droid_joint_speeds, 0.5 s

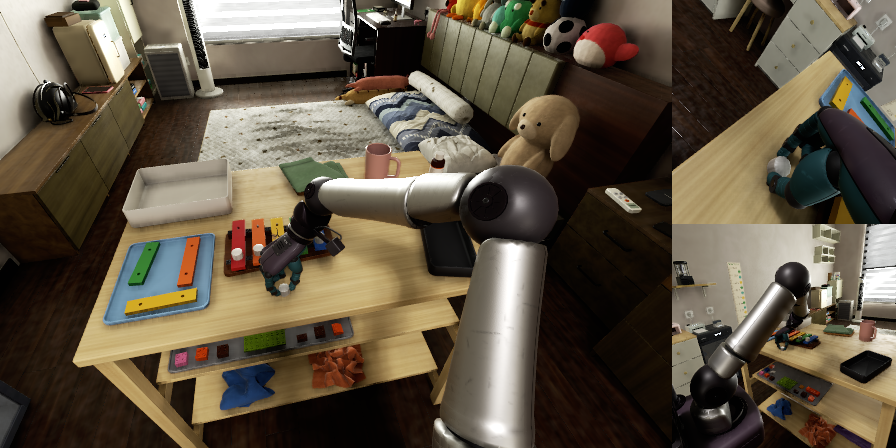R joints 13 46 47 86 6 60 -94, 481 245 17, 0 0 -100, -43 90 0, 9, tips 16 29 124, 16 62 125, 6 45 63, -10 43 56, -22 42 51. Torso joints 546. Camera 26 150 613, 75 -4 -67, -5 -100 0

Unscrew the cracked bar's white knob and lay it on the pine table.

[0.00, 0.00, 0.00, 0.00, 0.00, 0.00, 0.00, 0.77, -0.001, -0.027, 0.003, -0.001, 0.031, 0.003, 0.000, -0.002, 0.011, 0.000, -0.004, 0.008, -0.001, -0.002, 0.006, 0.000]
